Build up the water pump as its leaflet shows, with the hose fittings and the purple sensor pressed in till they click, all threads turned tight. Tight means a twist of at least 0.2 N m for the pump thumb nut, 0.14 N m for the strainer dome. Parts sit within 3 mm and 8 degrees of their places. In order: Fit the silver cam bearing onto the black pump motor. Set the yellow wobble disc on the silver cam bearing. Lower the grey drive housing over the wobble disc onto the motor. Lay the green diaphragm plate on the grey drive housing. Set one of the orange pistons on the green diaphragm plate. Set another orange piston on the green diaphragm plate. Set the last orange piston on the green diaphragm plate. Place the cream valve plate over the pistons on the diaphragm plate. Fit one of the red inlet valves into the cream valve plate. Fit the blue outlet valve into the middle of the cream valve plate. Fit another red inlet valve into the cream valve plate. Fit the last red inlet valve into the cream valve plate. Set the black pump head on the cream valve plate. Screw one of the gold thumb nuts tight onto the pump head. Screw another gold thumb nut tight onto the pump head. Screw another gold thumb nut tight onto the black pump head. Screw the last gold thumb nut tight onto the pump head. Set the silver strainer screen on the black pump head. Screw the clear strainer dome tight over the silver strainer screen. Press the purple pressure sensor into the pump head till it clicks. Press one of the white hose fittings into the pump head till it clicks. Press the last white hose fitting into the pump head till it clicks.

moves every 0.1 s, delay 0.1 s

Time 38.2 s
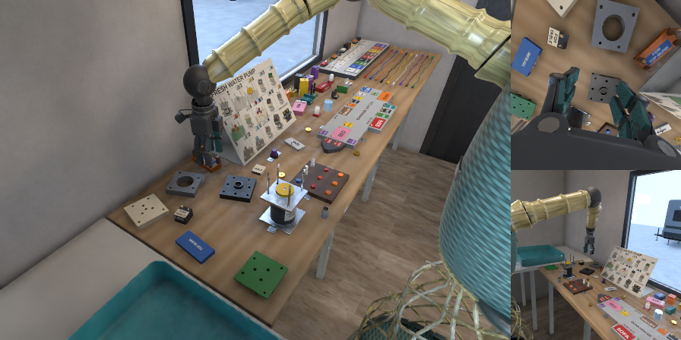C539 R459638448501600499530500595064e563526482

R453521520501493501500e474541482
R461521516501495502500
R472520512501497502500
R483517507
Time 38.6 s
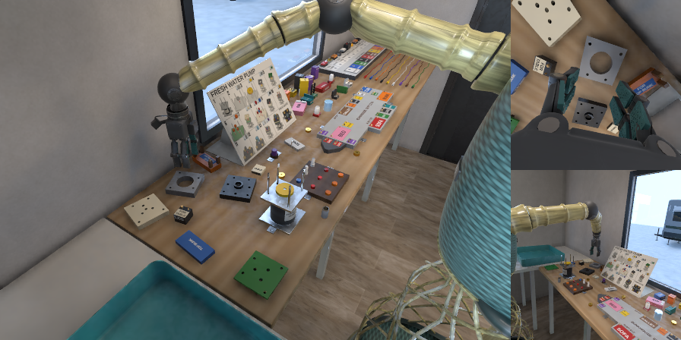C539 R440647456501600499520500598065e551544475

R491513503
R497508501
R499503500
hold
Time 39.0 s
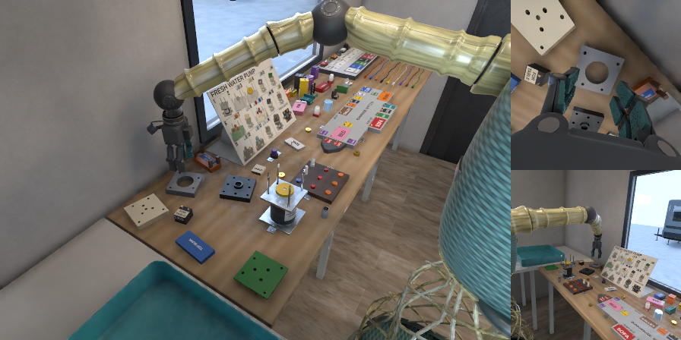C539 R437652458500600500520500598065e548551471

hold
hold
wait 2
R501507501500500500540
R501515501500500500540
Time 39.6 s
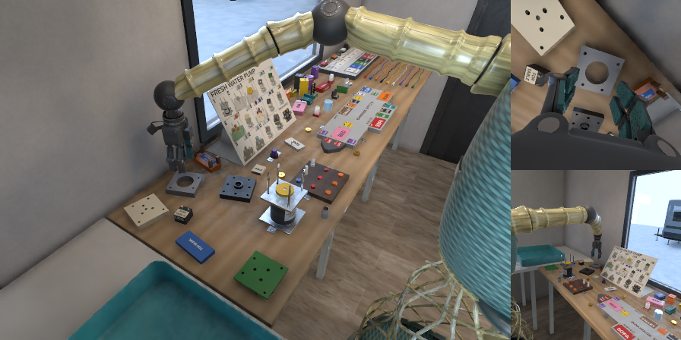C539 R437652458500600500520500598065e548551471

R500523500500500500540e496518499
R500528500500501500532
R501531501
R501530501
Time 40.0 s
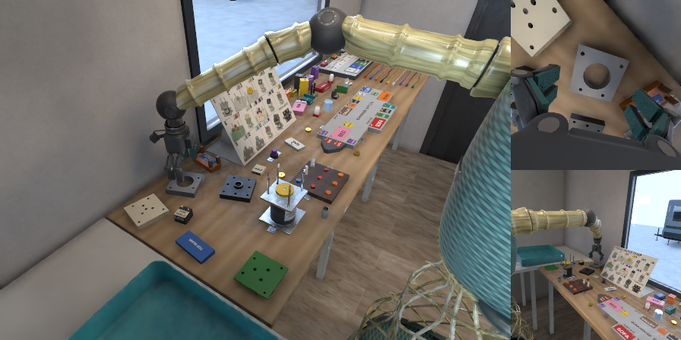C539 R437662458500600500521500598112e547557471

R500528500
R500525500
R500518500
R501513499e499511500
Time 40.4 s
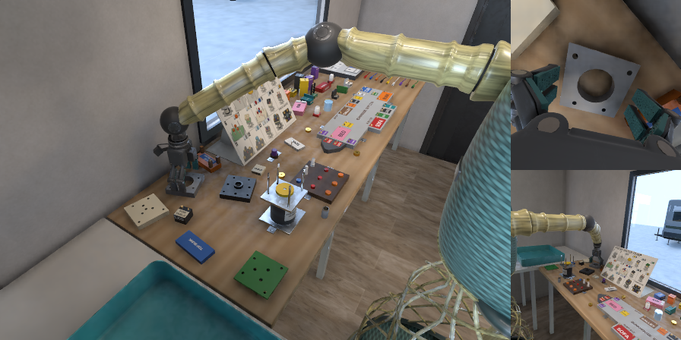C539 R437675459500600500521500598112e545566468

R500507500
R500504500
R500501500
hold
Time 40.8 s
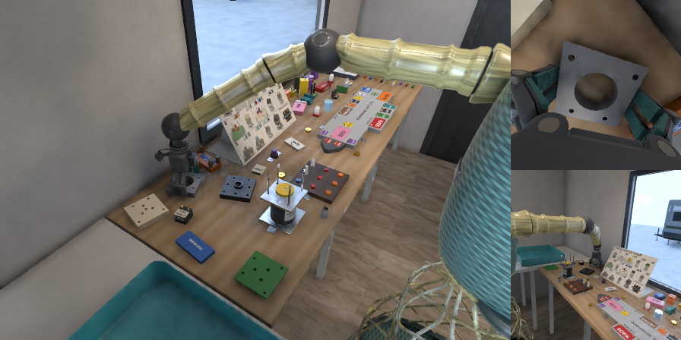C539 R437678458500600500521500598112e545569468

hold
hold
hold
R500499500500500500478
hold
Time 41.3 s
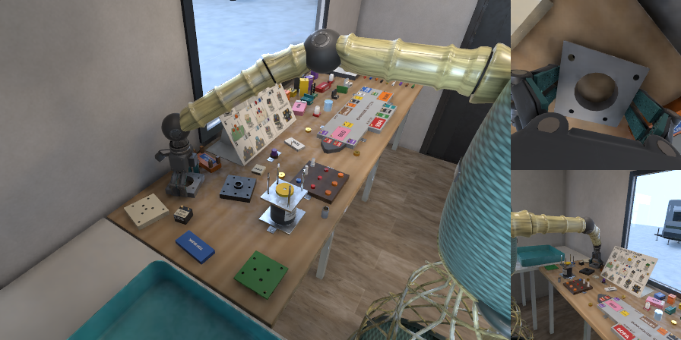C539 R437678458500600500521500598111e545569468

R500500500
hold
R500496500
R500489500
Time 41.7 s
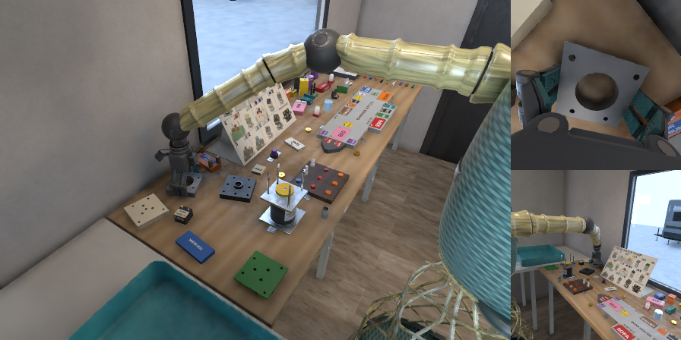C539 R437678458500600500521500598103e545568468

R501474499500498500500
R504457498500493500500e507471511
R510448495500483500500e512463516
R518447491500471500500e516460520
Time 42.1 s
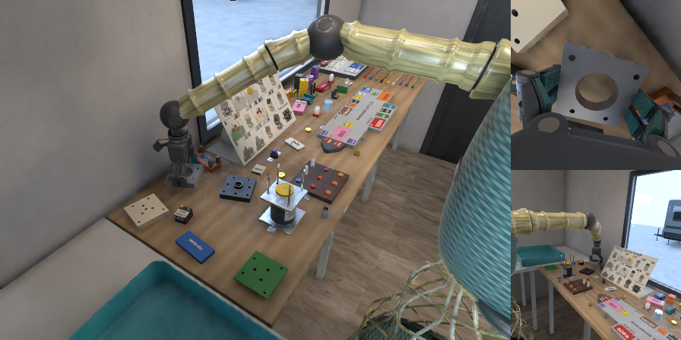C539 R438665458500600501513499599103e547561471

R527453487499462499500e521462523
R535460484499457499500e525466526
R540469481499455499500e527472526
R543474479500455499500e527477525
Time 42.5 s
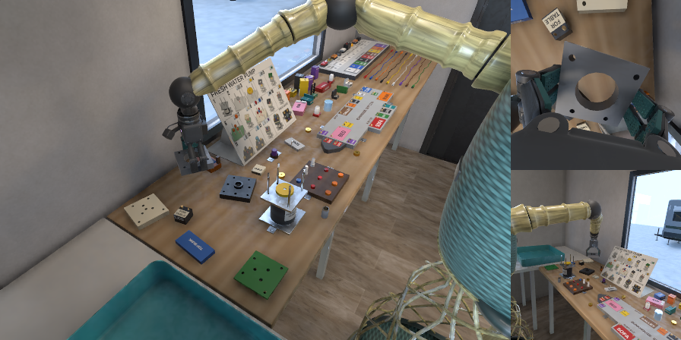C539 R453645451499600500447499585103e559540484

R545477478500455499500
R545478478499454499500
R545480478499455498500e525486520
R546481478500455498500e525490520
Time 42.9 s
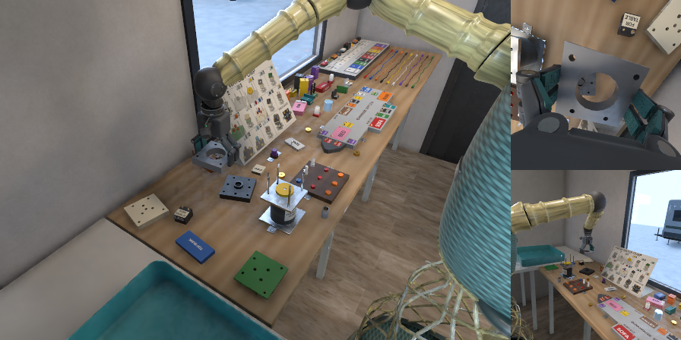C539 R471636443499600501408499540103e568533491

R547483477500454499500e524491518
R547485477499454499500e523492516
R547487477499455499500e522494515
R547490477499456499500e520495513
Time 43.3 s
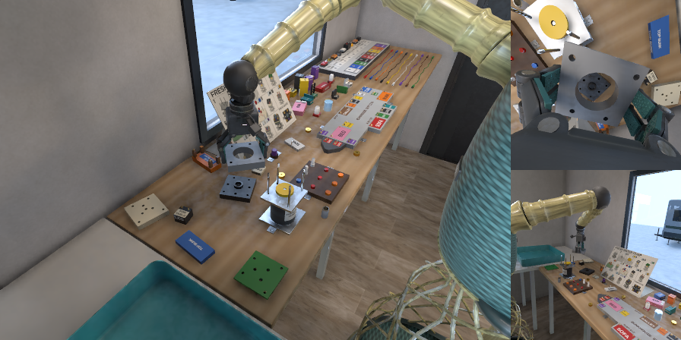C539 R491629433499600501404499472103e579528500

R546493478500461499500e517497511
R543496479500467499500e514500510
R539499481499475499500
R534502483499484499500
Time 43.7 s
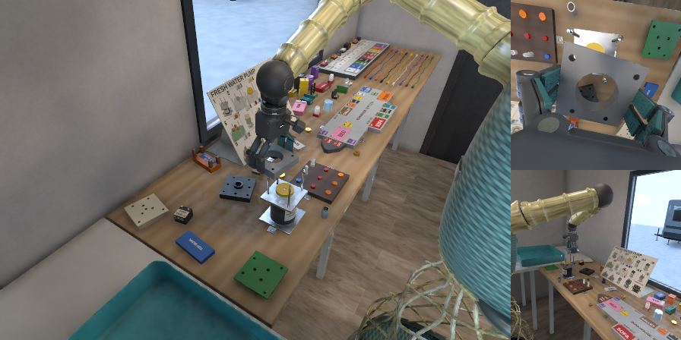C539 R511627424499600500434500425103e587526505

R526506487500491499500
R517509491500496499500e500505502
R509508495500498499500
R504506498
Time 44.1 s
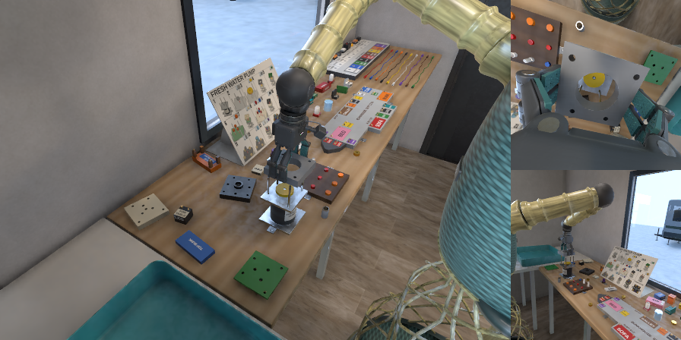C539 R521630419500600500443500418103e589526506

hold
R500500499
hold
hold
hold
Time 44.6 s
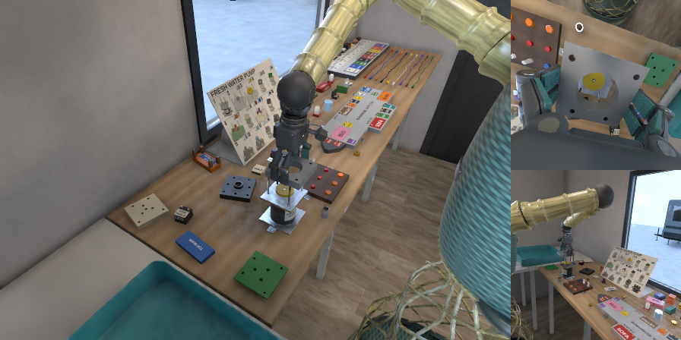C539 R521631419500600500444500417103e588527506

hold
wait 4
R496500503
R492501506
R492502506
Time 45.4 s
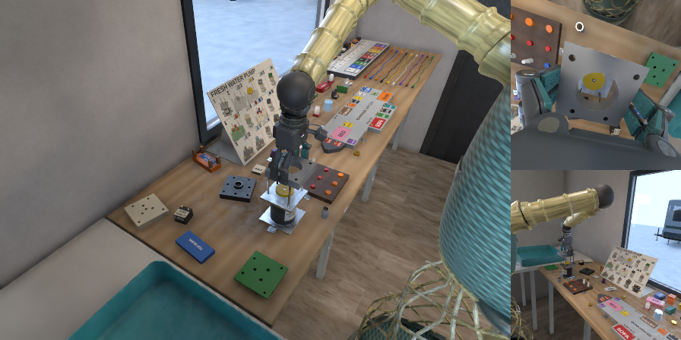C539 R520631420500600500444500417103e588527506

R495503504
R497504502
R499505500
R500504500
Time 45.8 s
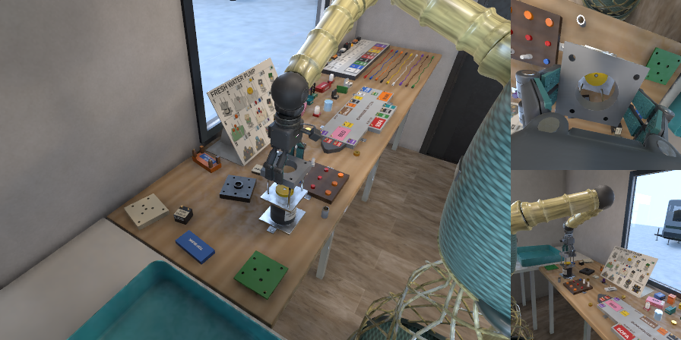C539 R518633422500600500444500417103e588528506

R500502500
R500501500
hold
R500499499
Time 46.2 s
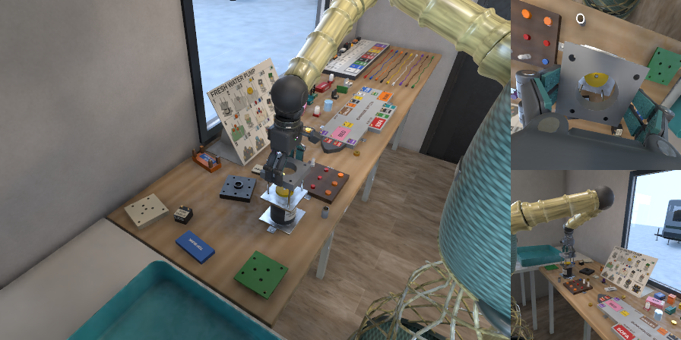C539 R518635422500600500444500417103e587529506

hold
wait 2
R500506500e499507502
R500514500e497511502
R500522500e494514501
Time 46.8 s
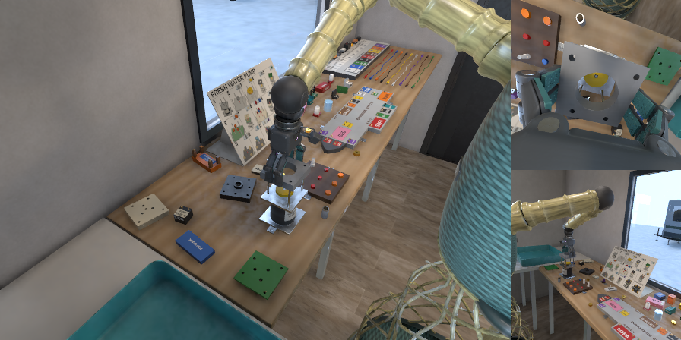C539 R518636422500600500444500417103e587530506

R500527499
R500527499
R501524499
R501517499e496513501
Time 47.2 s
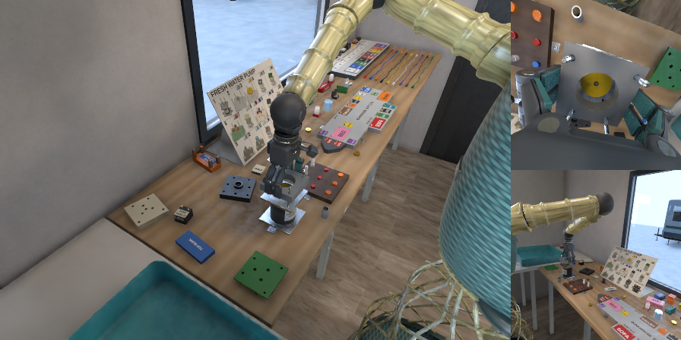C539 R518649422500600500444501417103e583537506

R501512500e498510501
R500507500
R500503500
hold
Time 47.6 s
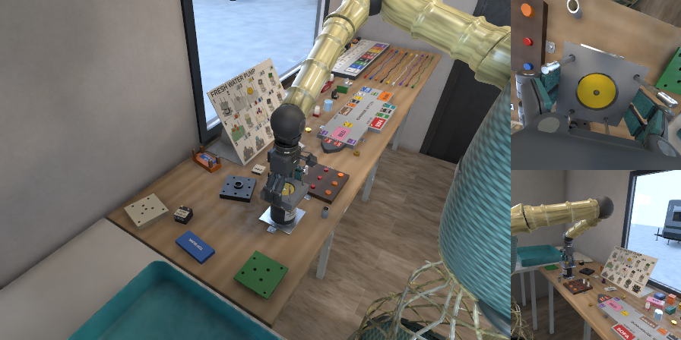C539 R518654422500600500444500417103e582540506

hold
hold
hold
hold
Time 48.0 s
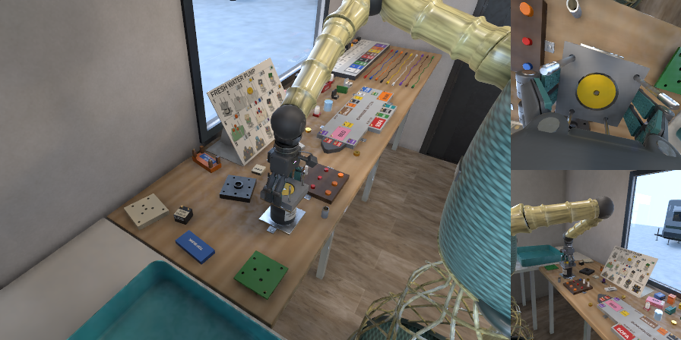C539 R518654422500600500444500417103e582540506

R500501500500500500510
hold
R500500499
hold
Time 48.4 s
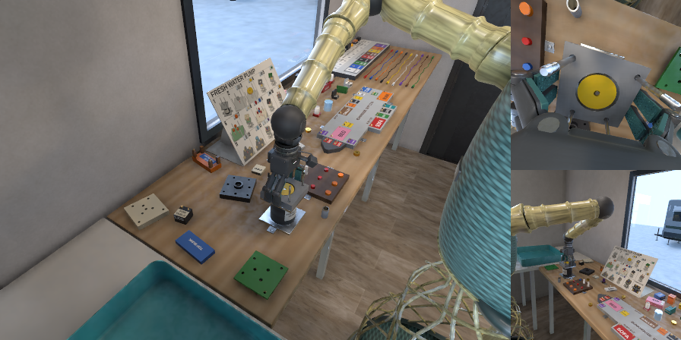C539 R518654422499600500444500417112e582540506

hold
hold
R500495500
R500487500
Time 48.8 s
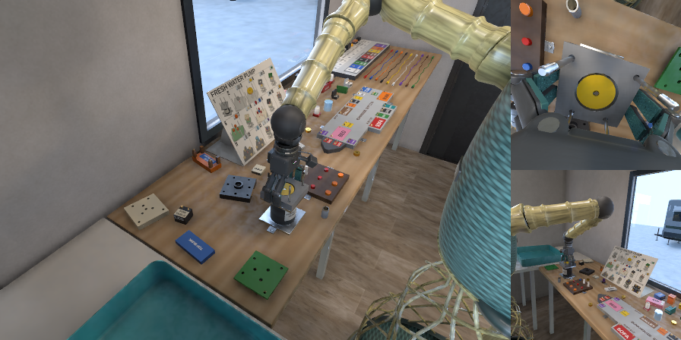C539 R518654422500600500444500417112e582540506

R500474500e507487501
R500460500e512480502
R500455500e513476501
R500458499e511477499
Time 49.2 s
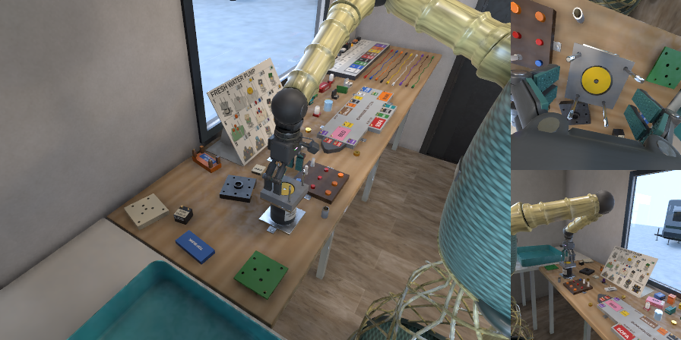C539 R518640422499600500444500417112e585534507

R496467491500500499500e502483495
R492480478e487489487
R487492463e471494477
R483501449e459500468
